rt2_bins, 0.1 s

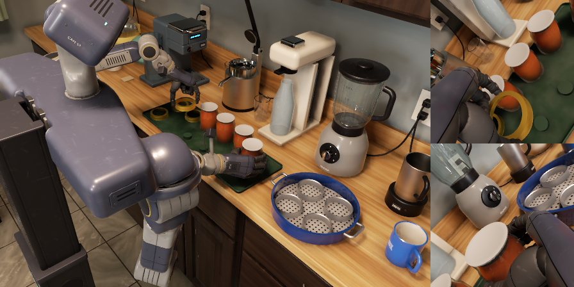R 534 -7 83, 88 36 -31, 38 -92 0, 63, tips 14 6 124, 20 83 125, 4 86 125, -13 86 122, -28 82 109. L 483 294 156, 0 1 -100, -91 42 0, 46, tips 15 -5 125, 15 -88 126, 6 -45 63, -10 -43 56, -22 -42 51. Base. Camera -192 -668 841, 52 61 -60, 77 -64 2

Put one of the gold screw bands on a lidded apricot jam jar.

0 119 129 128 128 128 132 127 129 130 127 128 128 128 128 128 128 128 127 128 128 128 128 128 109 128 127 128 144 173 128 128 128 128 128 128 128 128 128 128 128 128 128 128 128 128 128 128
